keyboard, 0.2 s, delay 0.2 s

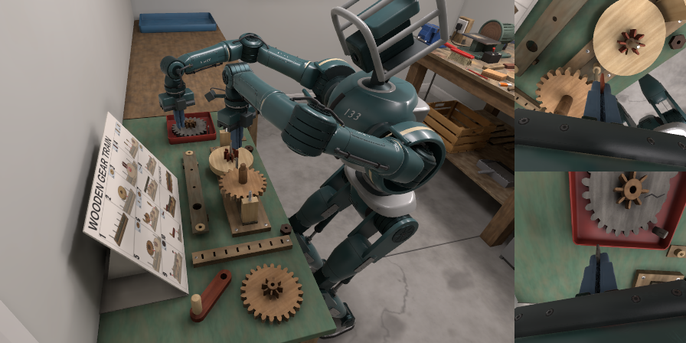R -252 605 999, 1 100 0, 85 -1 53, 3. L -37 532 779, 0 100 0, 63 1 78, 3. Base. Camera 694, 3 63 77, 100 -4 0

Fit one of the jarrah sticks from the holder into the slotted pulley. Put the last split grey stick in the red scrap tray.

R> a3 f1 w1 x3 L> f19 w10 q1 x3
